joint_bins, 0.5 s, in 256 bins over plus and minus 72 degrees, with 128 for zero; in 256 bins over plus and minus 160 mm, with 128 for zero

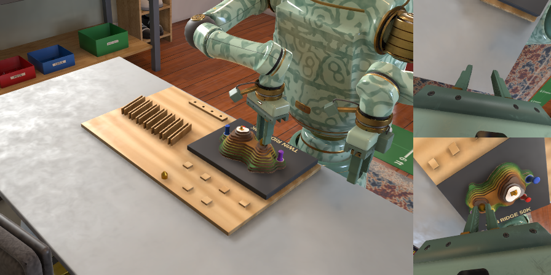R joints 92 -5 -83 88 -143 120 60, 427 100 107, -1 0 -100, -15 -99 0, 16. L joints 115 81 -100 129 127 -109 2, 397 355 144, 0 0 -100, -98 -18 0, 44. Torso joints 220. Base. Camera 1154 756 755, -53 -64 -56, -78 62 3

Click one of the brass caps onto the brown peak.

128 128 128 128 128 128 128 35 128 128 128 128 128 128 128 101 128 128 128 128
